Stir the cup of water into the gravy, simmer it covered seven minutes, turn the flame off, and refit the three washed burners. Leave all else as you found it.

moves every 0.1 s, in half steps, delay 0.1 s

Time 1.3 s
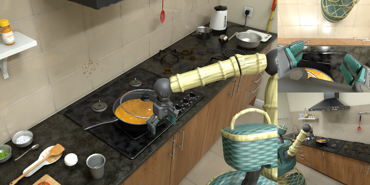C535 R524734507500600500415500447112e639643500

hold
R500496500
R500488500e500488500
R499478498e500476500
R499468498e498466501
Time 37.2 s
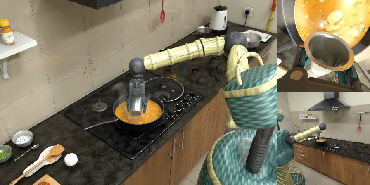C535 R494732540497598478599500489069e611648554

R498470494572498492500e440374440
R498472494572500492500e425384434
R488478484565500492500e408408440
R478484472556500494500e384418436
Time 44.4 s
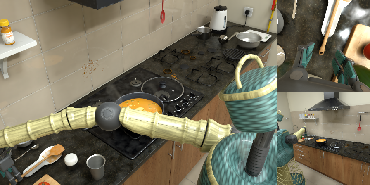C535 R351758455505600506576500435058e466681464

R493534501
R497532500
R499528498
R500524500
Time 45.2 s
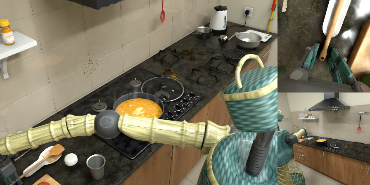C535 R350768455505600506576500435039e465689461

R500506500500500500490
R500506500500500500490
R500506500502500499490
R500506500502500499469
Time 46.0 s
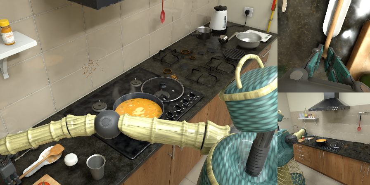C535 R350768455505600506576500435015e465689461

R500486500
R500466500
R500442500e507470509
R503432500
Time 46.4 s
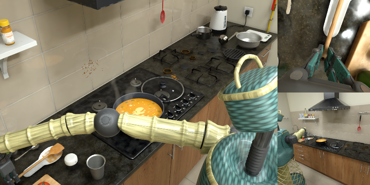C535 R350765455505600506576500435015e465687461

R500428500
R500424500498500501500
R500406500494500505500
R503384500491500507500
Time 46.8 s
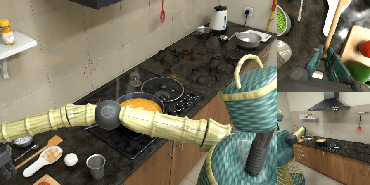C535 R350748455504600506576501435015e466678463

R504370502489500509500e523430533
R507366502487500510500e528430539
R526376517483500511500e550418577
R552386533480500516500e573402616
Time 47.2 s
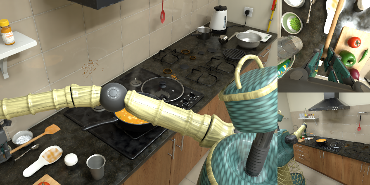C535 R351724456498600499576501435015e472662471

R578402551476500519500e604386632
R596416557474498518500e624378619
R602426559475500517500e633396614
R604430561475500517500e634434619
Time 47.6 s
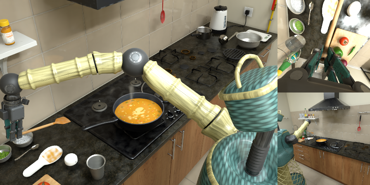C535 R368701466482597481577501436015e493638495

R605436565475500517500e635466623
R607442571475500517500e638490621
R607446571477498516500e640506614
R608452570477498516500e639522607
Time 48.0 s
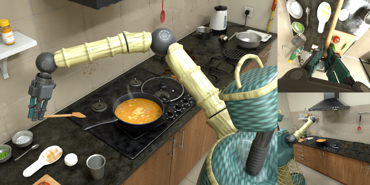C535 R391687480469588465576501435015e522628521

R607456569480498516500e638534598
R607458571480500516500
R608460573478500514500
R609458575477498516500
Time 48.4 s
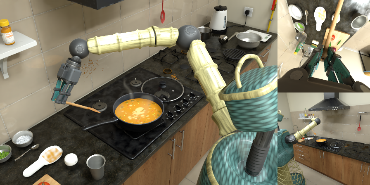C535 R414678495458577452576501435015e552634542

R611464573480498516500
R612474575480498516500
R612488575481498515500e627594545
R612500578483498514500
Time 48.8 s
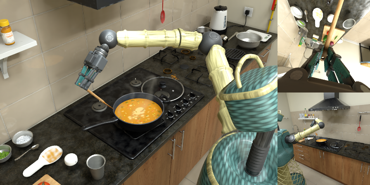C535 R438671511449563441576501435015e582648555

R612506578481498512500
R613506576481498512500
R615508575484500512500
R611510573484500512500
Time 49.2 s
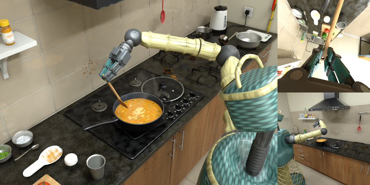C535 R462671527444550434576500435015e608668561

R592526562487498510500
R570542547491498507500
R537548524494498505500
R515542506
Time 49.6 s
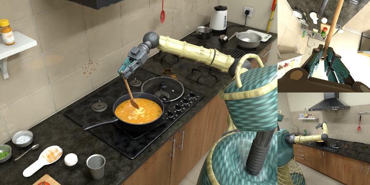C535 R480678540440539430576501435015e627687559

R502524496
R497508492
hold
hold
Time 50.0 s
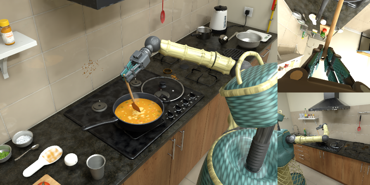C535 R481682541441538429577500436015e629690559

hold
R497500492
R495500491
R498502491
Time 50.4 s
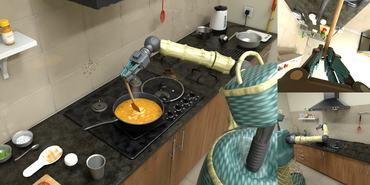C535 R481682540441539429577501436015e628689559

R499502496
hold
hold
hold
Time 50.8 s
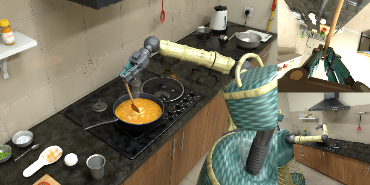C535 R480682538441539430577501436015e629689559

R502516503
R500530500
R496540495
R495540491
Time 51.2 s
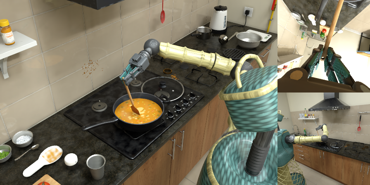C535 R480686539440538429577500436015e629691559

R497536490
R497526492
R489514496
R484504500
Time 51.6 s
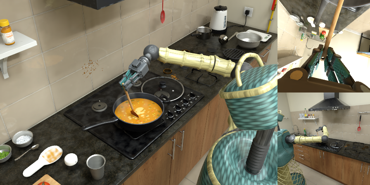C535 R480694538440538429577500436015e630692559

R491500507
R505498513
R520498510
R528500501
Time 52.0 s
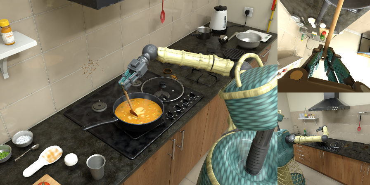C535 R479694540441539429577500436015e629691559

R526500487
R517500476
R501500469
R484500467
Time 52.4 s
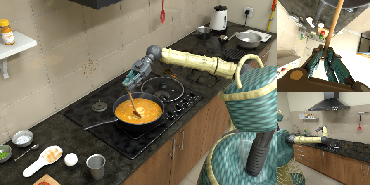C535 R483694537440539430576501436015e633695558

R467498477
R458498495
R462498517
R477500536
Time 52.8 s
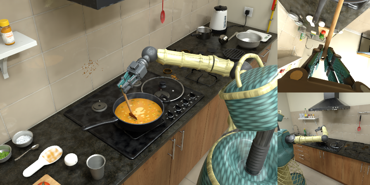C535 R476694534441539429577500436015e629691559

R502500542
R525500539
R543500522
R546498497
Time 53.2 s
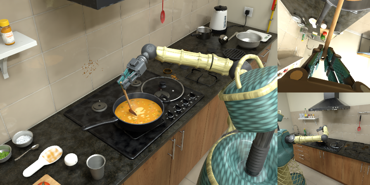C535 R478694543440538430576500436015e628690559

R537496469
R520498451
R494498447
R472496451
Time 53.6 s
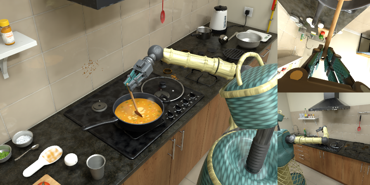C535 R485694537440538430576500435015e634696557

R457498471
R451500495
R459500519
R478500537
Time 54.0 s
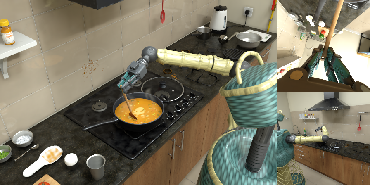C535 R476694534441539429577500436015e628690559

R505500545500502500500
R526502543
R544502527
R552502508
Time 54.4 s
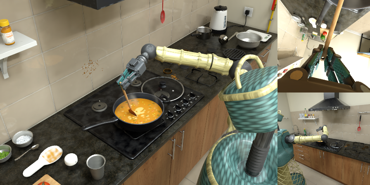C535 R478693541440539430576500435015e627689559

R541502481
R521500456
R492498445
R469496448
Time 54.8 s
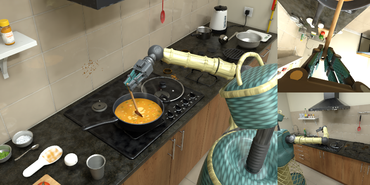C535 R485694538440538430576500435015e634696557

R454496467
R450498491
R461498515
R477500536
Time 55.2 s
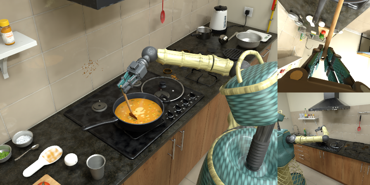C535 R476694534441539429577500436015e628690559

R503500543
R525502541
R541504524
R546504507
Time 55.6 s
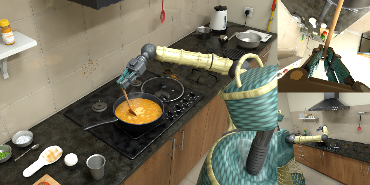C535 R478693541440539430576500435015e627689559

R531504501
R511502501
hold
R498496494
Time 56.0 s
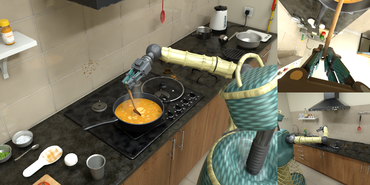C535 R483694542440538430576500435015e632694558

R502494486
R507488469
R509484453
R494488447
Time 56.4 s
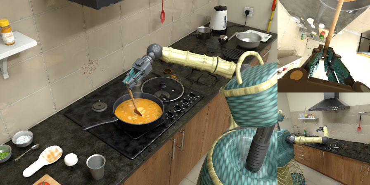C535 R484693539440539430576500435015e633694558

R473496453
R455502475
R452504500
R464502526
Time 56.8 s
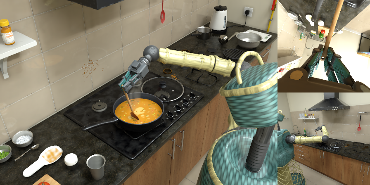C535 R478692532441539429577500436015e630691559

R482500545
R507500551
R527502547
R545504531
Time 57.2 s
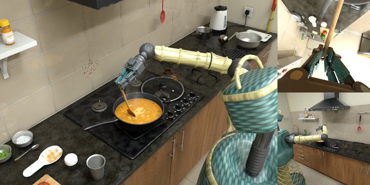C535 R475691539441539430576500436015e626688560

R550502502
R537498469
R518496448
R492496441
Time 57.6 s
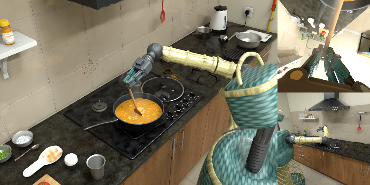C535 R485692540440538430576500435015e633695558

R470496445
R454498467
R451498493
R461498518
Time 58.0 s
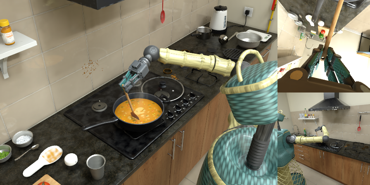C535 R480692533441539429577500436015e629691559

R477500538
R503502546
R527504545
R546504530
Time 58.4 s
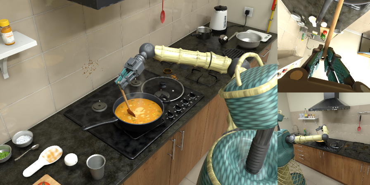C535 R474691538441539430577500436015e625687560

R551504511
R542506485
R523502462
R495496448
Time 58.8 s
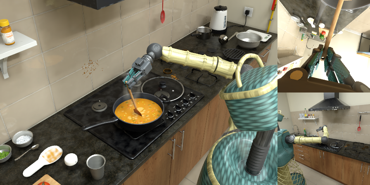C535 R484692540440538430576500435015e633695558

R472494448
R454496465
R449498489
R458498515
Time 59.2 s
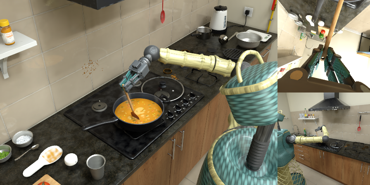C535 R479692533441538429577500436015e630691559

R476500534
R502500542
R526502540
R544502527
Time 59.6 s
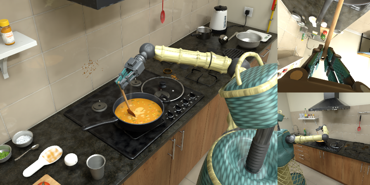C535 R475691539441539430577500436015e625687560

R551504506
R542504485
R525504467
R497500454
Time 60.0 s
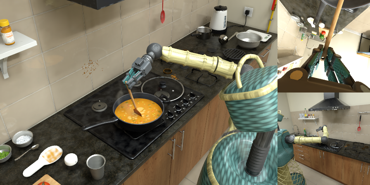C535 R484692539440539430576500435015e633695558

R473496453
R455496469
R450498491
R458498515
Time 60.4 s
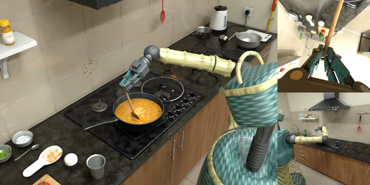C535 R479692534441538429577500436015e630691559

R476498531
R501500540
R525502539
R542502521
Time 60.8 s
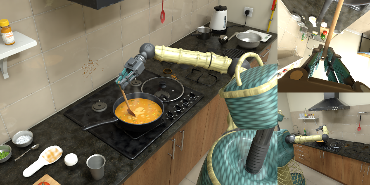C535 R475691539441539430577500436015e625687560

R546502504
R531502501
hold
hold
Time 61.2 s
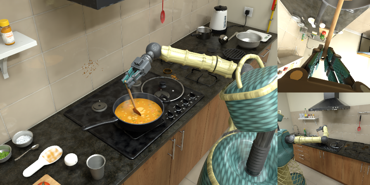C535 R483692541440538430576500435015e632694558

R498498494
R500494490
R498484491
R498474494
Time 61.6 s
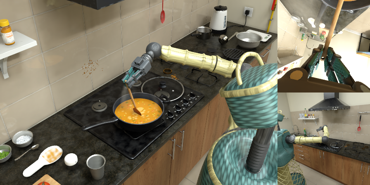C535 R483691542440538429576500435015e632693558

R505468503
R514470515
R515494519
R512522516
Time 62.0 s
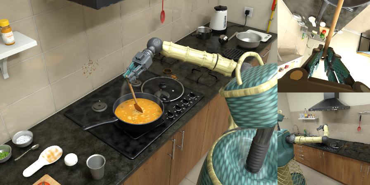C535 R485685544440539430576500435015e632693558

R507534512
R502530509
R487518513
R473508514
